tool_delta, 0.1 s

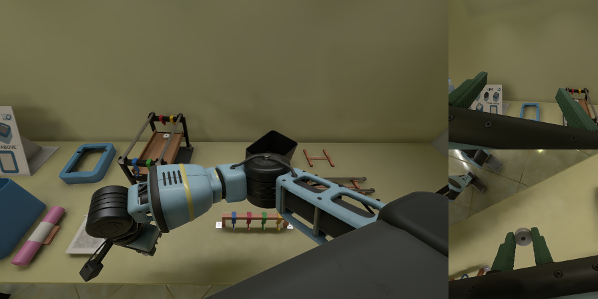R -207 516 154, 0 100 -1, -98 0 22, 26. L -488 21 85, -23 7 97, 91 37 19, 110. Base. Head -20 44. Camera 639, 0 70 72, 100 0 0

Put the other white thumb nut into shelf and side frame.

R500500500500500500474 L500500500 B499493493
